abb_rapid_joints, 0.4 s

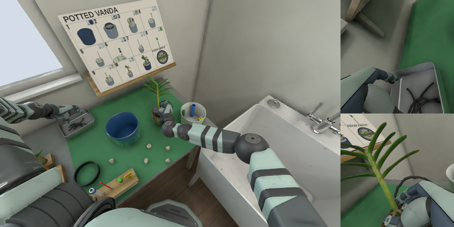R joints 74 -3 73 75 -1 53 -2, 578 207 898, 39 84 -38, 89 -45 -7, 12, tips 13 22 104, 13 57 105, 5 37 63, -8 34 55. L joints 139 55 -39 78 -28 -13 -44, 416 620 864, 0 -1 -100, -99 -13 0, 81, tips 13 11 103, 20 -85 105, 5 -90 105, -8 -34 55. Torso joints 718. Base. Head 15 51. Camera 126 22 1446, 60 16 -78, 25 -97 0
T_ROB_R: MoveAbsJ [74.5,-2.7,72.9,74.9,-0.6,53.1,-1.8], vmax, fine, tool0;
T_ROB_R: g_MoveTo 12.0;
T_ROB_R: Set_thumb [13.1,22.1,104.1];
T_ROB_R: Set_index [12.7,56.6,104.9];
T_ROB_R: Set_middle [5.0,36.8,62.6];
T_ROB_R: Set_ring [-8.1,34.1,54.5];
T_ROB_L: MoveAbsJ [138.6,55.3,-39.0,78.5,-27.8,-13.5,-44.2], vmax, fine, tool0;
T_ROB_L: g_MoveTo 80.6;
T_ROB_L: Set_thumb [12.9,10.8,103.0];
T_ROB_L: Set_index [19.6,-85.5,105.5];
T_ROB_L: Set_middle [4.9,-89.7,105.1];
T_ROB_L: Set_ring [-8.3,-33.8,55.1];
Set_torso [718.4];
Set_base [0.0,0.0,0.0];
Set_head [14.6,51.3];

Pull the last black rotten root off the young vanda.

T_ROB_R: MoveAbsJ [78.0,-0.9,59.0,70.6,-18.5,33.9,-5.3], vmax, fine, tool0;
T_ROB_R: g_MoveTo 11.8;
T_ROB_R: Set_thumb [12.4,22.0,105.1];
T_ROB_R: Set_index [12.5,56.6,104.9];
T_ROB_R: Set_middle [4.7,36.8,63.3];
T_ROB_R: Set_ring [-8.1,34.5,55.5];
T_ROB_L: MoveAbsJ [138.4,55.4,-38.8,78.2,-27.8,-13.6,-44.1], vmax, fine, tool0;
T_ROB_L: Set_thumb [12.6,10.3,103.7];
T_ROB_L: Set_index [19.2,-88.2,104.6];
T_ROB_L: Set_middle [5.2,-89.7,104.5];
T_ROB_L: Set_ring [-8.4,-33.9,54.6];
